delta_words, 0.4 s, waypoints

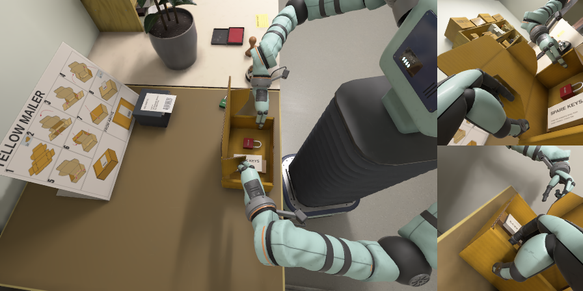R 98 624 388, -4 98 -21, -12 -21 -97, 16, tips 13 19 104, 13 59 105, 6 36 62. L 31 541 176, -17 87 47, 29 50 -82, 21, tips 13 -16 104, 13 -63 105, 5 -36 62. Base. Camera 680, -6 90 44, 100 7 0

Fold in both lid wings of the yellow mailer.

R down 10 away 1 tipright 1 open 1t500499500i500500500m499503509 L left 10 up 1 near 51 tipaway 0 open 31t500520500i501472497m500500501 B500500500
